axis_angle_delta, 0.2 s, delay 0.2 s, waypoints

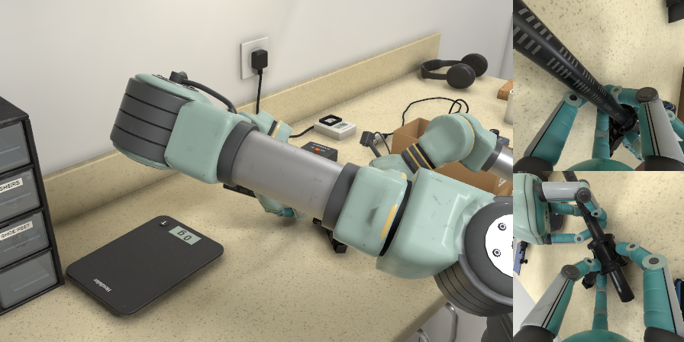R 470 304 947, -5 78 -63, 18 -61 -77, 29, tips 0 0 144, 39 15 149, -19 18 149. L 504 388 922, 45 -22 -87, 79 -36 50, 5, tips 0 16 142, 4 6 145, -5 6 145. Camera -389 438 1514, 87 1 -49, 2 -100 0

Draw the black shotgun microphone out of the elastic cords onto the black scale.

right position: 0.1 -0.1 -0.4; rotation: 0.01 -1.00 -0.10 0.6; gripper: 1.5; thumb: 0.0 1.1 -0.7; index: -2.3 -0.6 -0.5; middle: 0.5 -0.4 -0.2
left position: -0.7 0.4 0.2; rotation: 0.45 0.83 0.33 18.8; gripper: 2.5; thumb: 0.0 -0.8 -0.3; index: -2.7 0.7 -1.9; middle: 2.8 0.7 -1.9
